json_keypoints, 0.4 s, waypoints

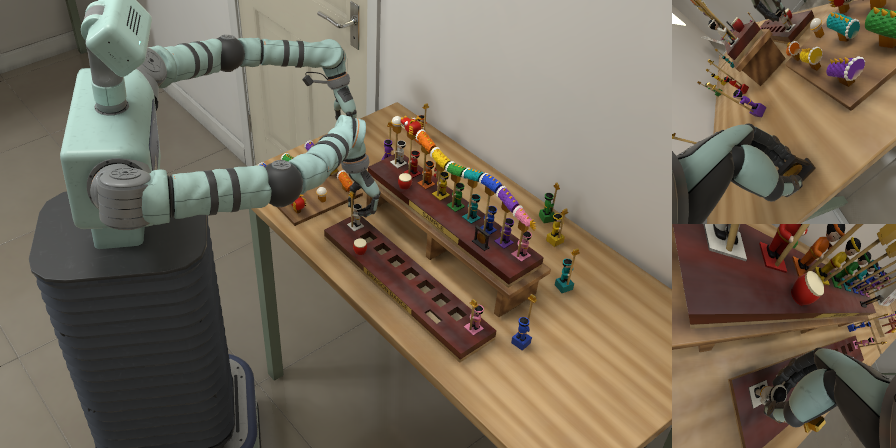R 534 22 86, -37 7 -93, 76 -55 -34, 18, tips 13 23 105, 20 53 105, 5 53 104. L 552 442 36, -9 15 -98, -54 82 18, 12, tips 13 -26 104, 20 -51 105, 5 -49 106. Base. Camera 324 -1462 1381, 8 74 -67, 99 -12 -2
{"right": {"points": [578.7, 13.8, 197.3, 519.9, 32.6, 92.6, 548.9, 11.6, 79.5], "thumb": [13.2, 22.6, 104.6], "index": [20.4, 53.3, 105.0], "middle": [5.4, 53.2, 104.5]}, "left": {"points": [563.7, 423.8, 153.7, 543.7, 454.9, 38.4, 561.2, 428.3, 32.7], "thumb": [12.9, -25.6, 104.3], "index": [20.0, -51.4, 105.5], "middle": [5.4, -49.5, 105.8]}, "base": [0.0, 0.0, 0.000]}

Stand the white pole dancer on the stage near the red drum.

{"right": {"points": [590.1, 10.5, 228.6, 522.8, 35.5, 127.8, 568.9, 2.2, 106.9], "thumb": [13.1, 12.5, 104.6], "index": [20.4, 64.3, 105.0], "middle": [5.5, 66.3, 105.4]}, "left": {"points": [563.4, 424.1, 153.7, 546.9, 450.3, 37.3, 557.7, 433.8, 33.8], "thumb": [13.0, -31.9, 104.3], "index": [20.0, -42.6, 105.5], "middle": [5.4, -41.6, 105.5]}, "base": [0.0, 0.1, 0.000]}
